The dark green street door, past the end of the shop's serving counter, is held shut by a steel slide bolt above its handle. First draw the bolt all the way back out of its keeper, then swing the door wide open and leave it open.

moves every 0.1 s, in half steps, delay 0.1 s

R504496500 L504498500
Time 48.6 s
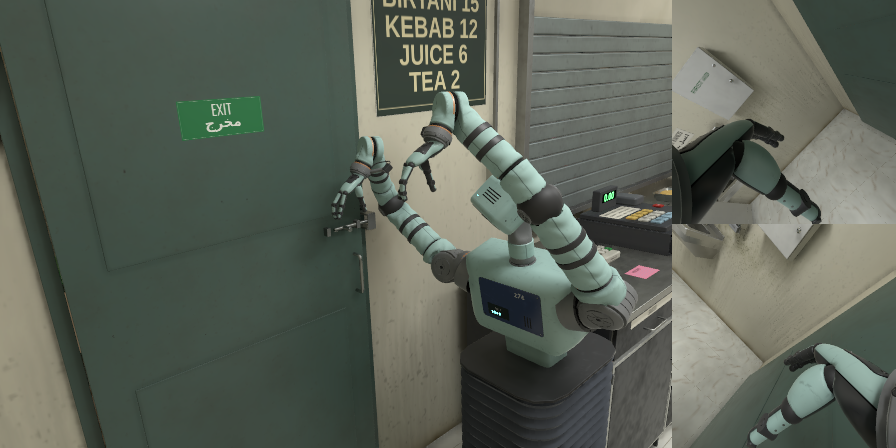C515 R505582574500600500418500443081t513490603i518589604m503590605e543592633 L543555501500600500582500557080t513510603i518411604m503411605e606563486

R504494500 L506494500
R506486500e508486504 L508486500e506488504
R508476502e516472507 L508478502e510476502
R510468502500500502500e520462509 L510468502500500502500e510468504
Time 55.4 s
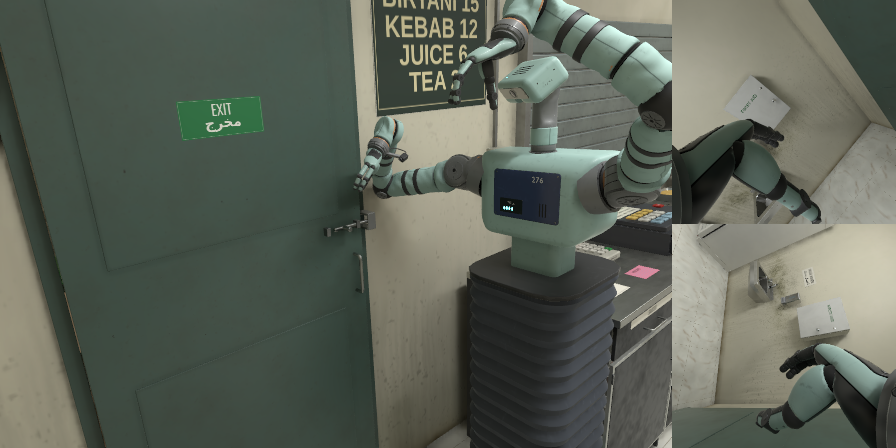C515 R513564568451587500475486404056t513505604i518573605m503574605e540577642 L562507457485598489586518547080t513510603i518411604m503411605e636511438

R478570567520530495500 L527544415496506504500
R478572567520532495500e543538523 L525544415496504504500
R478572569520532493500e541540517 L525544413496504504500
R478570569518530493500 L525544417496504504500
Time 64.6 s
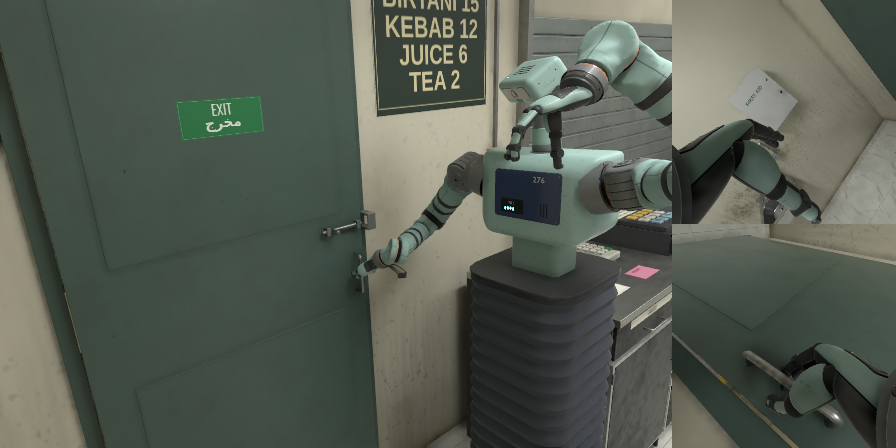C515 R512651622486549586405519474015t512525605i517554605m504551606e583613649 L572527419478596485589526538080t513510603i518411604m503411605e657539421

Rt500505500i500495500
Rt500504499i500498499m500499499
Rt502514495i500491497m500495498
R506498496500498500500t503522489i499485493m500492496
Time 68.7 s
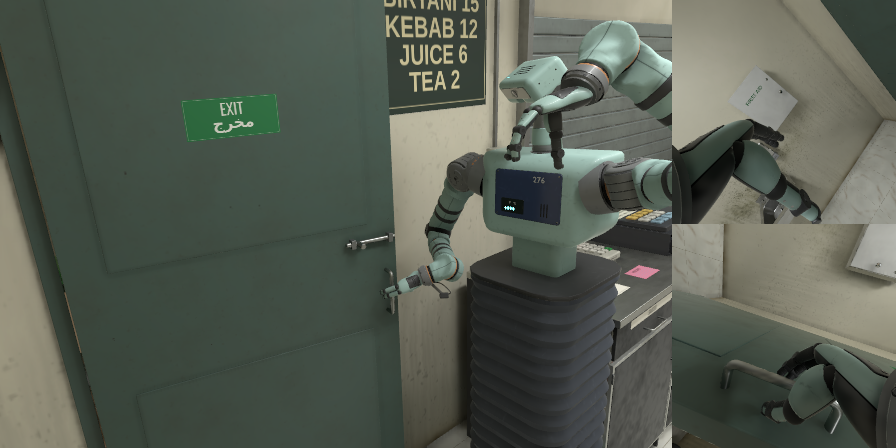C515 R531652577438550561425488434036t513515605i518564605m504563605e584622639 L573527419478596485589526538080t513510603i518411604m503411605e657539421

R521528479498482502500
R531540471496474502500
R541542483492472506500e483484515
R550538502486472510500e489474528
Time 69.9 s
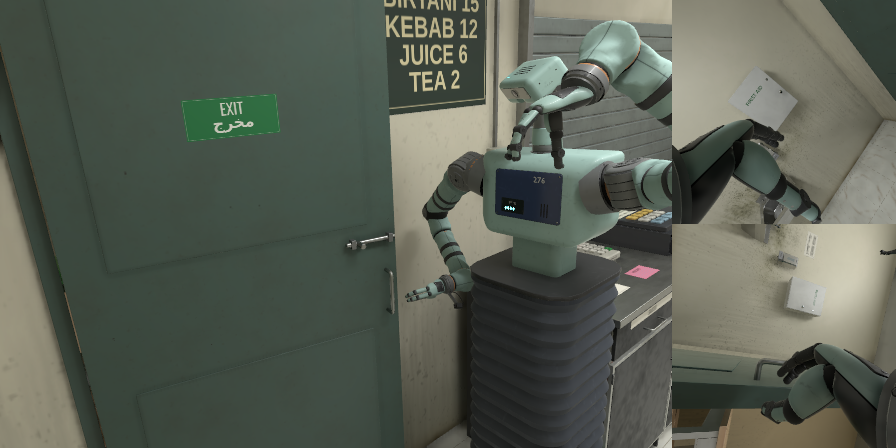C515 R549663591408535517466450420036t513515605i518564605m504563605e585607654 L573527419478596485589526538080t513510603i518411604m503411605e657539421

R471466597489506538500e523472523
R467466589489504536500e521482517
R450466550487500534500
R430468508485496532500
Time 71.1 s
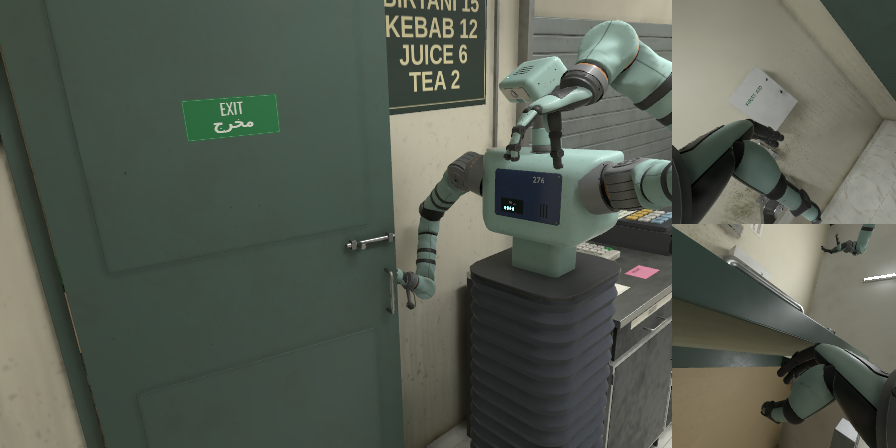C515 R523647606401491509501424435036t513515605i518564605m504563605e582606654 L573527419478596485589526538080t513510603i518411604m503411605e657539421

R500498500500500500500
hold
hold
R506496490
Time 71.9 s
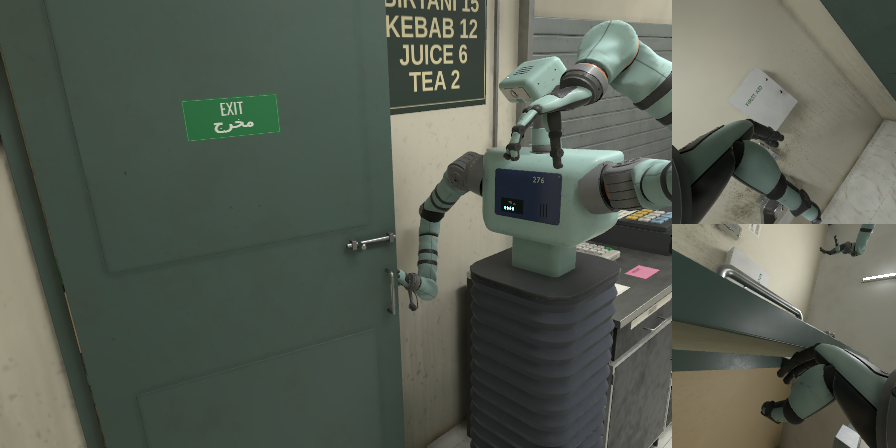C515 R525647601401492508501424436036t513515605i518563605m504563605e582607654 L572527420478596485589526538080t513510603i518411604m503411605e657539421

R522494449496492496500
R526492437496490496500
R528490427494488496500
R531490417494486494500
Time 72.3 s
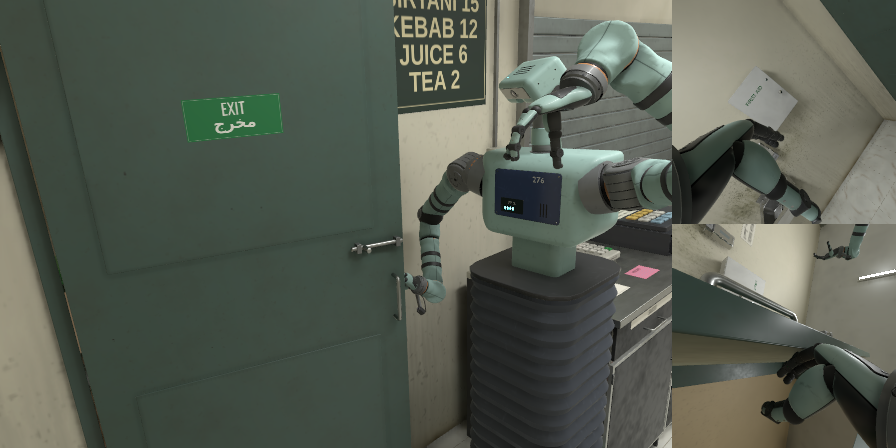C515 R530647589400495502503422438036t513515605i518563605m504563605e580610651 L572527420478596485589526538080t513510603i518411604m503411605e657539421

R531490409494484492500e477524469
R529490403494484492500e473526463
R527490399494482492500
R525490399494482490500
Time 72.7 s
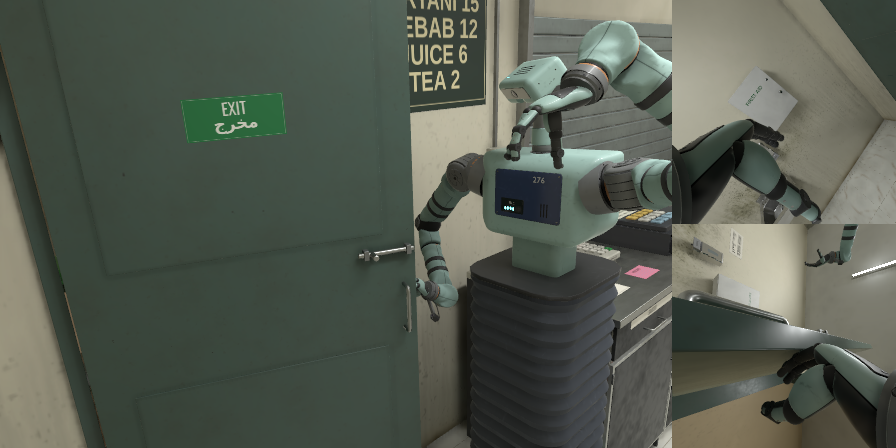C515 R536645568400500491505418442036t513515605i518563605m504563605e576615644 L573527419478596485589526538080t513510603i518411604m503411605e657539421

R523490399494484490500
R519490399494484490500
R515490398494482490500
R513490398496482490500e472522435
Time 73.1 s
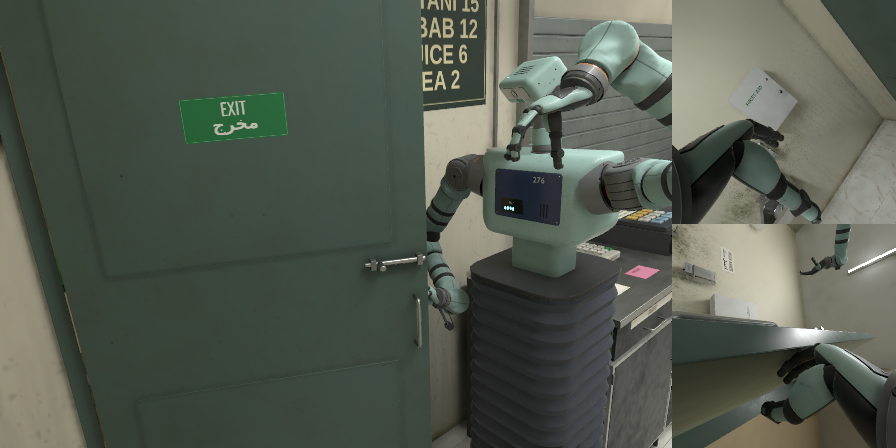C515 R540644544402507479506415447036t513515605i518563605m504563605e573623632 L573527419478596485589526538080t513510603i518411604m503411605e657539421

R511490398496482490500e470520431
R507490398496482490500
R503490398496484488500
R501488398502484488500
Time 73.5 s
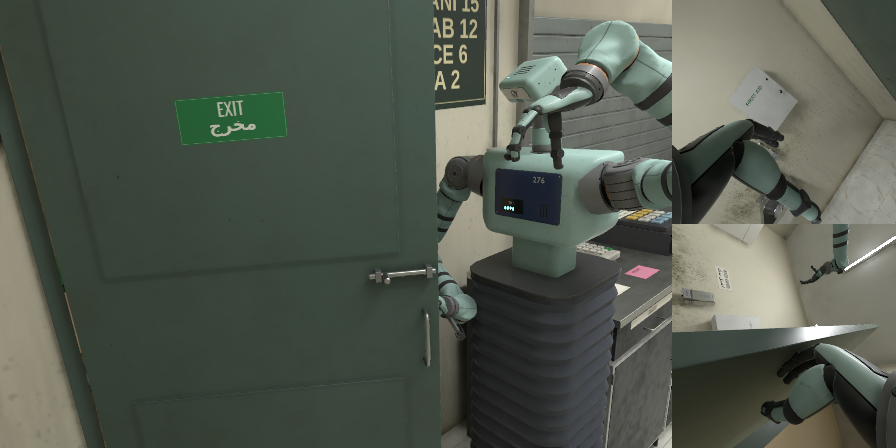C515 R542643521407513466506413451036t513515605i518563605m504563605e568628617 L572528419478596485589526538080t513510603i518411604m503411605e657539421

R499488398510484490500
R495488398516486491500e466494427
R493488400520486491500e464488425
R489488400522486491500
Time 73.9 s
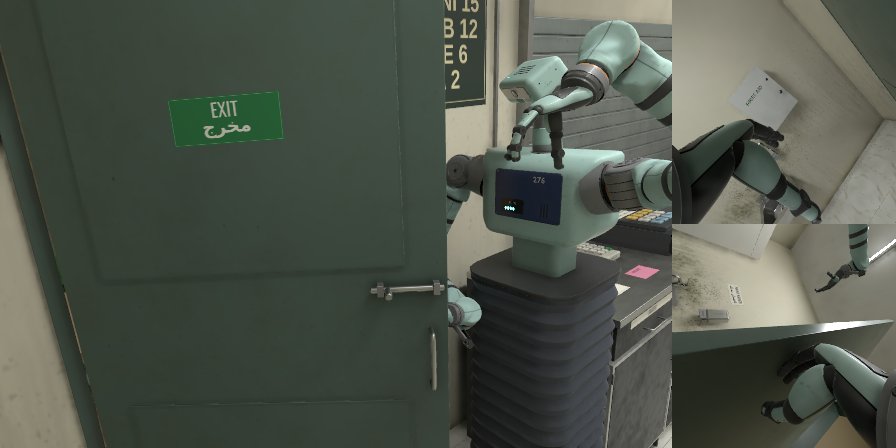C515 R541641497412522459505417444036t513515605i518563605m504563605e562629600 L573527419478596485589526538080t513510603i518411604m503411605e657539421

R487488400522486491500
R483488399522484491500
R479488399522484491500
R477488401524484491500e465458419
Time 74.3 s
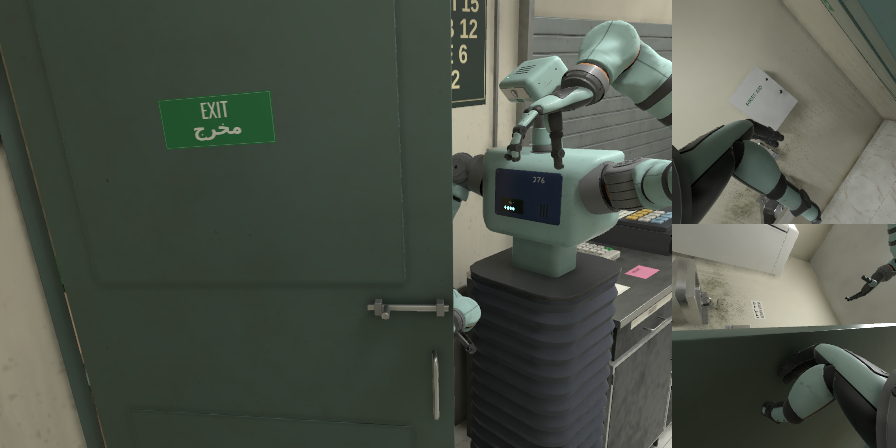C515 R538639473418535454507427432036t513515605i518563605m504563605e556626583 L573527419478596485589526538080t513510603i518411604m503411605e657539421

R475488405522484493500e465450419
R475488417518486493500
R478490433516488493500
R485492458512490494500
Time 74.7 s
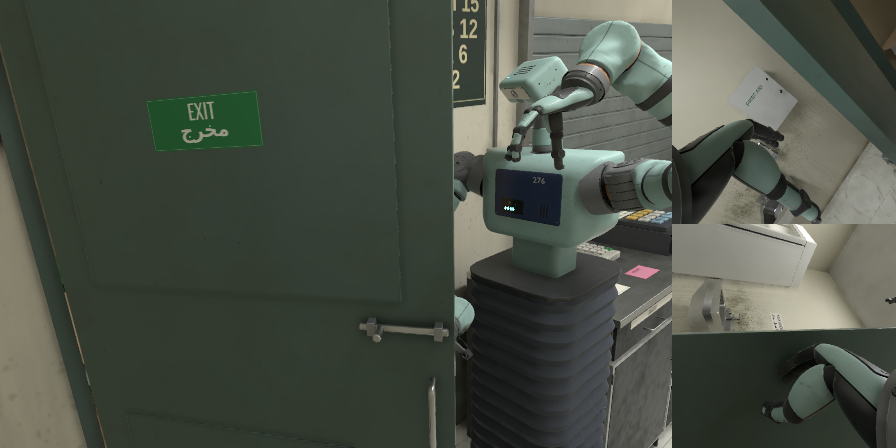C515 R533638453425546452512438423036t513515605i518564605m504563605e550616565 L573528419478596485589526538080t513510603i518411604m503411605e657539421

R489492478506494496500
R494494492
hold
hold
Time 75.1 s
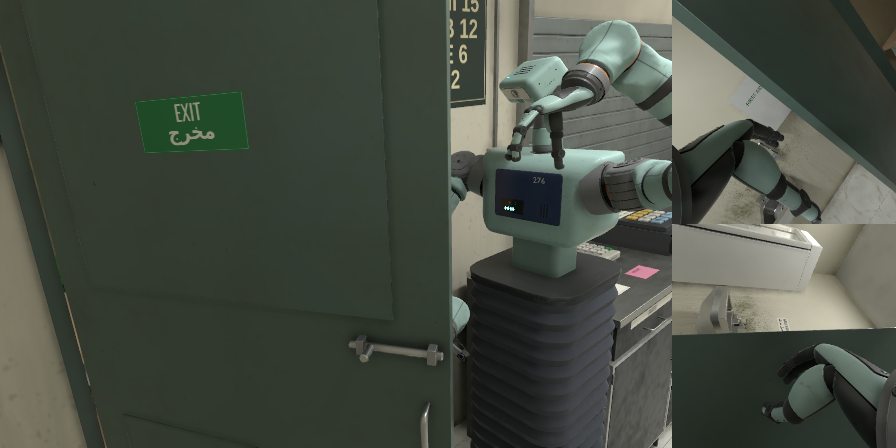C515 R531637447428549451513441421036t513515605i518564605m504563605e548611559 L573527419478596485589526538080t513510603i518411604m503411605e657539421

hold
hold
hold
hold
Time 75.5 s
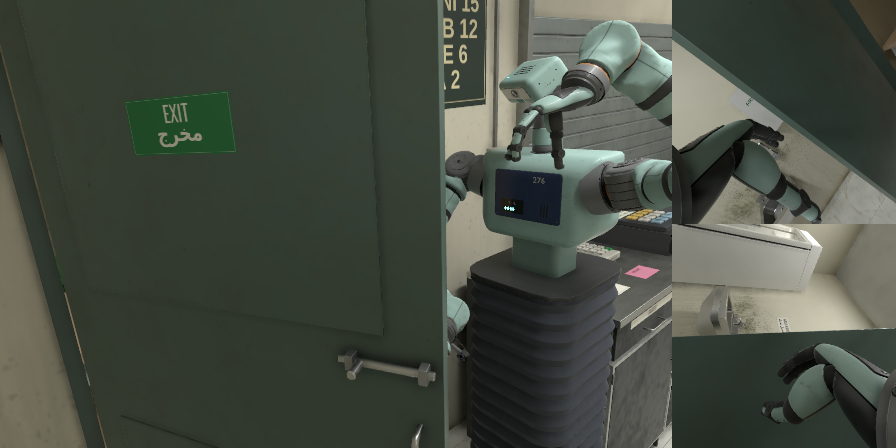C515 R531637447428549451513441421036t513515605i518564605m504563605e548611559 L573527419478596485589526538080t513510603i518411604m503411605e657539421

hold
hold
hold
hold
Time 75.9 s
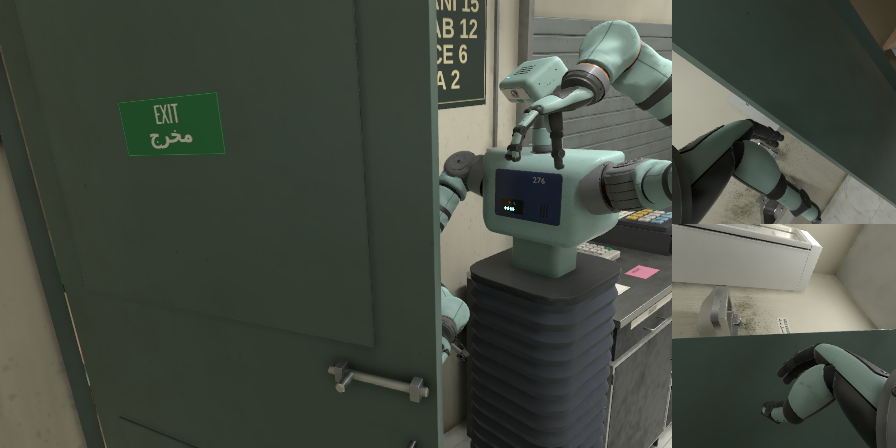C515 R531637447428549451513441421036t513515605i518564605m504563605e548611559 L573527419478596485589526538080t513510603i518411604m503411605e657539421

hold
hold
hold
R504498514498502502500t500497500i500503500m500503500 L492504504502498502500
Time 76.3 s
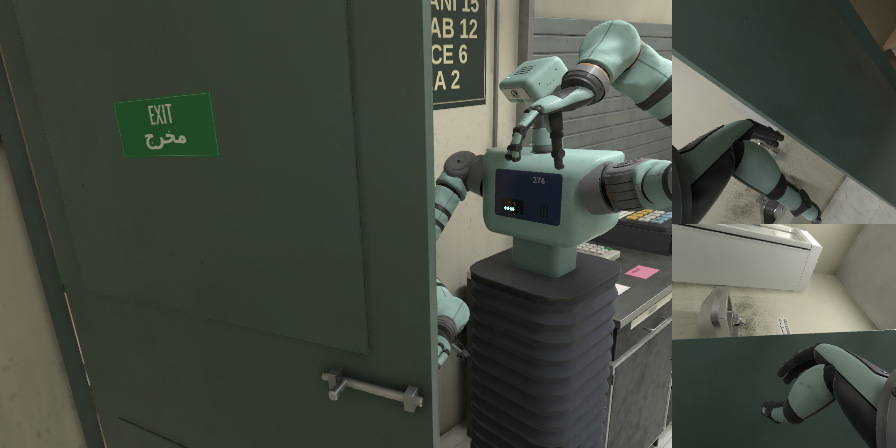C515 R531637447428549451513441421036t513515605i518564605m504563605e548611559 L573527419478596485589526538080t513510603i518411604m503411605e657539421

R509498526496504502500t500491500i500509500m500509500 L482514503506496504500
R515500546492506502500t500486500i500514500m500514500 L466528503512494508500
R518504567486510504500t500483500i500516500m500517500e508534552 L450540502516490513500
R521506585482514505500t500482499i500514500m500517500e516540565 L436552504519488517500
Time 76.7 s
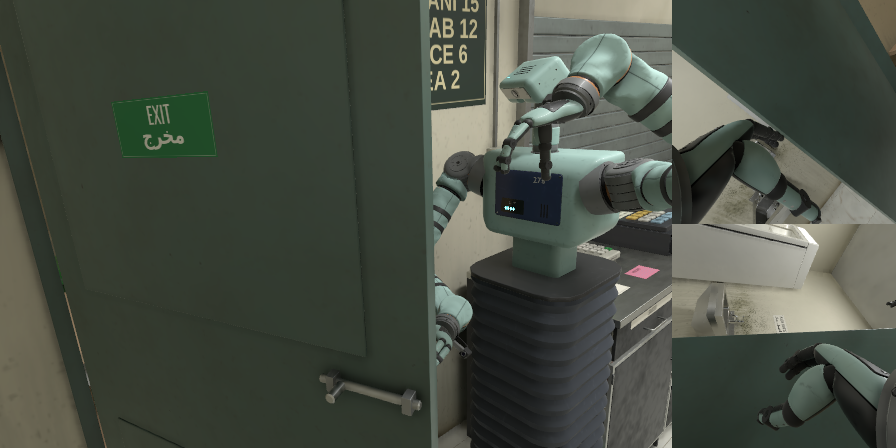C515 R534638455426546452511437423057t513505605i518575605m504574606e549615564 L567533419474596491586527543080t513510603i518411604m503410605e655542420

R523506595480516507500m500513499 L428560502523486521500
R521506599480516507500i500506499 L426562502525486521500
R519506597480514507500m500503500 L428564502525486521500
R517504589480512507500 L428564502523486521500
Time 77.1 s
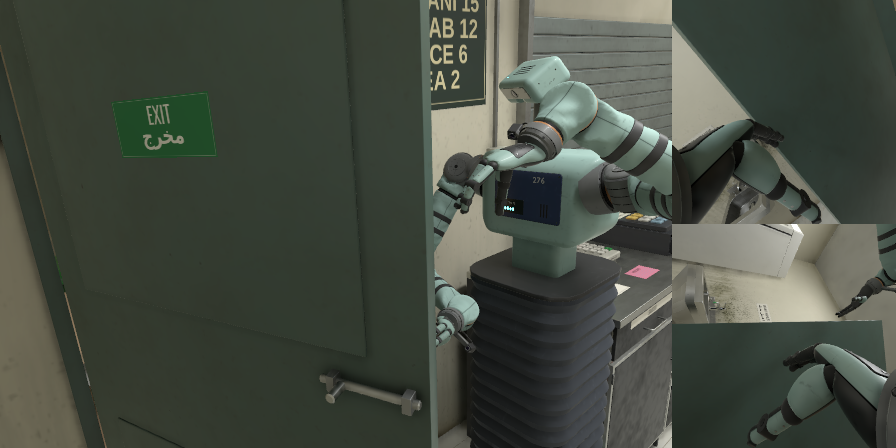C515 R538639475419536454506427432081t513490603i518588605m504589605e554624580 L550546419461592505577529557080t513510603i518411604m503410605e648552420

R513504578482512507500 L426564502523486521500
R506504556488510506500 L428564502523486521500
R503502534494506504500e505502518 L430562500523486519500
R501498516 L440552500519488517500
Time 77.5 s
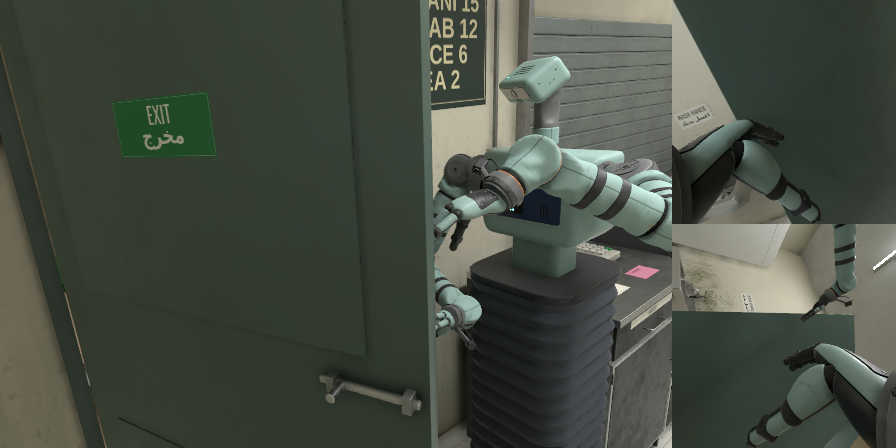C515 R541640489415528457504421439081t513490603i518589604m504590605e559628593 L533561419447583517566527570080t513510603i518411604m503410605e639564422

R502498506498500502500 L456538501514492514500
R502498502 L472518493508494508500
L485504483502496504500
L491496480
